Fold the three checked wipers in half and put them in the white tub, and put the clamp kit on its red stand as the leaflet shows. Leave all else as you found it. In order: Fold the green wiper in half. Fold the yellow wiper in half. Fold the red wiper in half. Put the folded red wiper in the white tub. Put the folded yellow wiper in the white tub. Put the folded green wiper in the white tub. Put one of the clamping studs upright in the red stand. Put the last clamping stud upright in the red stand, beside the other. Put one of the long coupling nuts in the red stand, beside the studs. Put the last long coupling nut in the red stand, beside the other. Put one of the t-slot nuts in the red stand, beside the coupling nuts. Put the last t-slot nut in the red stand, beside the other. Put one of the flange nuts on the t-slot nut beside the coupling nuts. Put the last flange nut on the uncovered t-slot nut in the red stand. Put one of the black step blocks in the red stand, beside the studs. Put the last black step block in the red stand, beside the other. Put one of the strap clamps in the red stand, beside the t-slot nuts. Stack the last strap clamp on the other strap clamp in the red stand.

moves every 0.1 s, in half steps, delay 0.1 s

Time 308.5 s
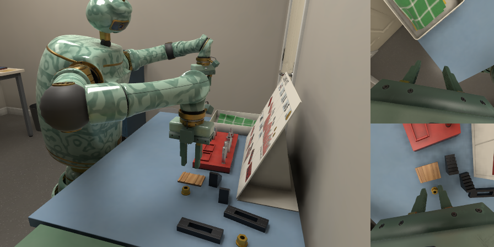C521 R505591406501600500593500464028e445536366 L522575556500600500409500458055e479532614

R485532469
R490532478
R493528483
R497522490
R498516497
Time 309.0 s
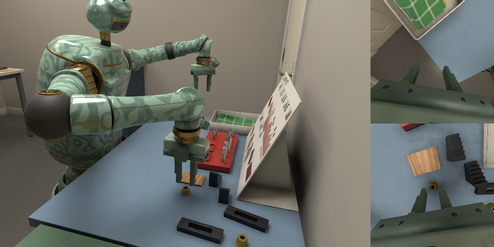C521 R502599399500600500593500464028e438539364 L522575556500600500409500458055e479532614

R500508500
hold
hold
hold
R498504501
R500508500
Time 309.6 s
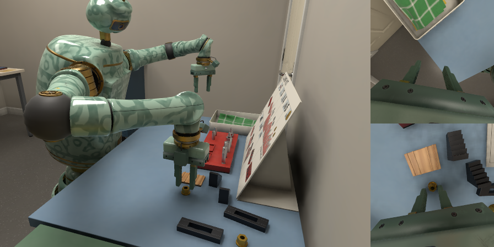C521 R503601399500600500593500464028e438540364 L522575556500600500409500458055e479532614

R500510500
R500510500
R500510500
R500508500
R500506500
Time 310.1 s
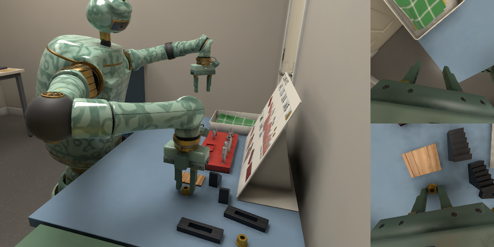C521 R503604399500600500593500464028e439541364 L522575556500600500409500458055e479532614

R499506498
R497504499
hold
hold
hold
R500498500500500500472
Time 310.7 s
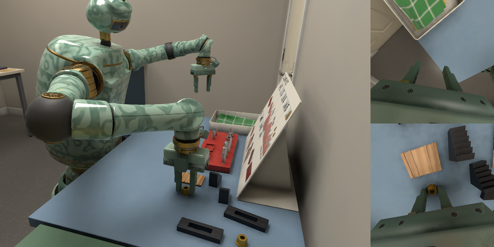C521 R503605399500600500593500464028e439541364 L522575556500600500409500458055e479532614

hold
hold
hold
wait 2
R498480501
R498460501
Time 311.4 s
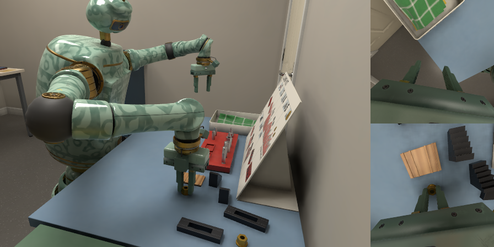C521 R503605399500600500593500464019e439541364 L522575556500600500409500458055e479532614

R503452505
R508450514500498500500
R513448527501494502500
R519448537500488500500
R525450548500484500500
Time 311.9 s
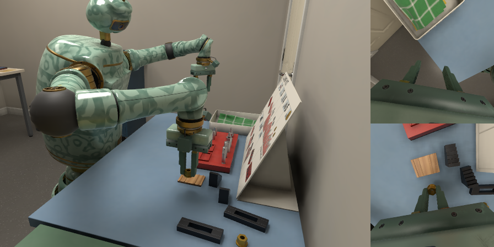C521 R505592403500600500594500467019e441538365 L522575556500600500409500458055e479532614

R530454557500484500500
R533464562500484500500
R534474564500482500500e560472533
R537480564500482500500
R538484566502482499500
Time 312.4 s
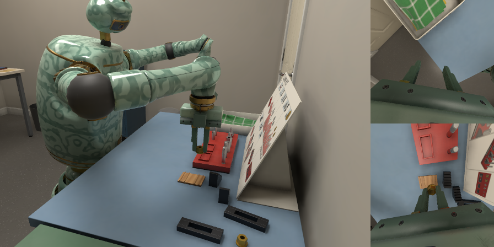C521 R513582419500600500598500482019e455532371 L522575556500600500409500458055e479532614

R539488568502480499500
R538488566501480497500
R535488565499482498500
R535490565500482500500
R537494564502484499500
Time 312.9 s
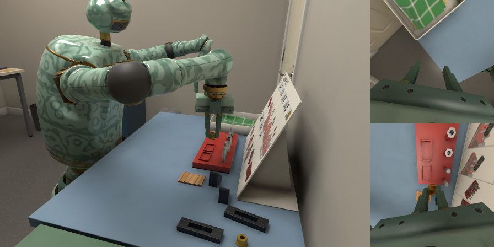C521 R524579437500600500600500500019e471528383 L522575556500600500409500458055e479532614

R537496564501484497500
R534498564501486497500
R533500562500486500500
R532502560500486500500
R533502562501486497500
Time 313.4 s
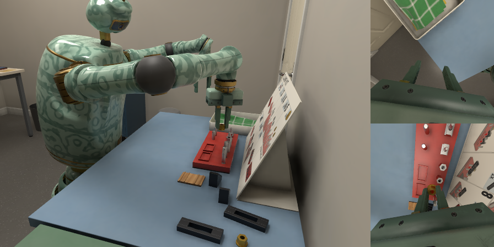C521 R533579454499600500599501514019e483526398 L522575556500600500409500458055e479532614

R533504562501486497500
R532508560499486498500
R530516557
R526524550
R518526536
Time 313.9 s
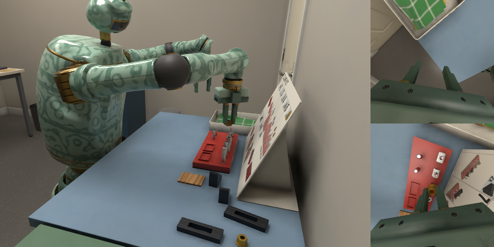C521 R541582470499600499597501524019e492527415 L522575556500600500409500458055e479532614

R510526522502500499500
R504520511
R500514504
R498508501
R499506498
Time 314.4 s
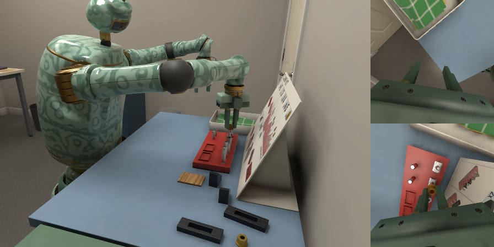C521 R544588475500600500597500524019e494531421 L522575556500600500409500458055e479532614

hold
hold
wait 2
R498500501
R498504501
R497506499
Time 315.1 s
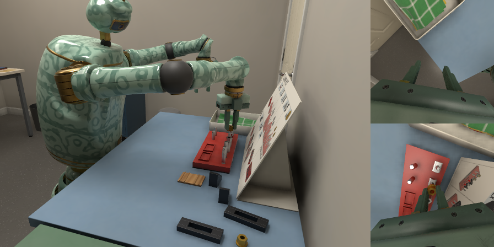C521 R544589475500600500597500524019e494531421 L522575556500600500409500458055e479532614

R499506498
R500506500
R500508500
R498510501
R497510499
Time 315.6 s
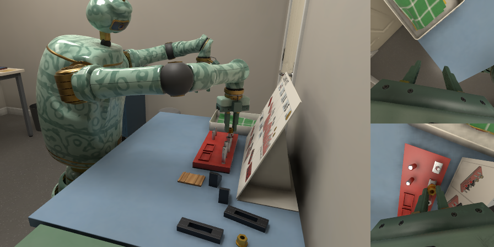C521 R544591475500600500597500524019e494532421 L522575556500600500409500458055e479532614

R497510499
R499508498
R500508500
R500508500
R498510501
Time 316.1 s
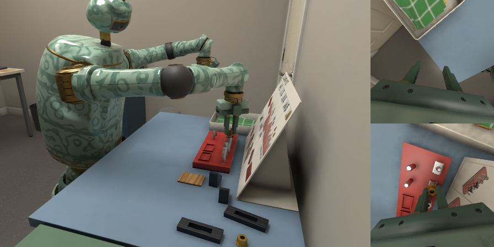C521 R544594475500600500597500524019e494534421 L522575556500600500409500458055e479532614

R497510499
R499510498
R500508500
R500510500
R500498500
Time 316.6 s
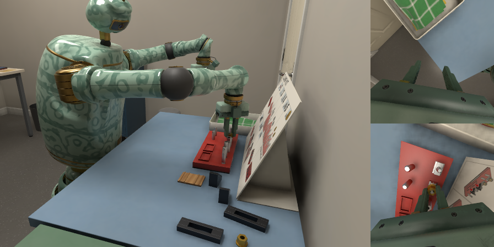C521 R544596474500600500597500524019e494535421 L522575556500600500409500458055e479532614

hold
hold
hold
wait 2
R498500501500500500510
hold
